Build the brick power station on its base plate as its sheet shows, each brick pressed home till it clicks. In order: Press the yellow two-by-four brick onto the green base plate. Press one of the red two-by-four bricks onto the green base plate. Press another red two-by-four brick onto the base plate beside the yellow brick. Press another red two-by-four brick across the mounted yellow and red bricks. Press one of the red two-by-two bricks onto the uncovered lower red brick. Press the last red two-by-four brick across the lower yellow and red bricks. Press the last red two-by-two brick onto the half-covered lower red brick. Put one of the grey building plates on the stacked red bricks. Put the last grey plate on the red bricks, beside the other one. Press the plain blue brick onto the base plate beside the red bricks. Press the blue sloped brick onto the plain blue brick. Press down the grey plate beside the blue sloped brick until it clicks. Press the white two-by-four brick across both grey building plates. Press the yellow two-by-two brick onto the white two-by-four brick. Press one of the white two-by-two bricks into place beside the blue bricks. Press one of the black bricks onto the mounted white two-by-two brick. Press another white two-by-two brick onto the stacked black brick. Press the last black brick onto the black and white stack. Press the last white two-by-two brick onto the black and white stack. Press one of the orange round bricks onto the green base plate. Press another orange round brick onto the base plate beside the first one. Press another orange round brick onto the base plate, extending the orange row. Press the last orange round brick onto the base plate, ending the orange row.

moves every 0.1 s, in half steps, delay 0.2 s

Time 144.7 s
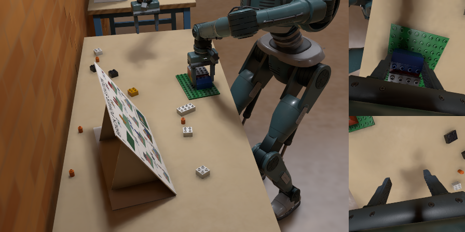C535 R468706694500600500404500474071e498651762 L522738638500600499404500472063e551650579

hold
L500504500
L500512500
L502520500
L502526500
L502528500
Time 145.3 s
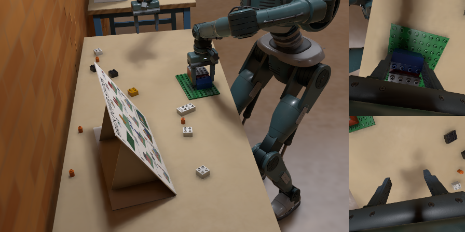C535 R468706694500600500404500474071e498651762 L522738638500600499404500472063e551650579

L502526500
L502514500
L502500500
L502498500
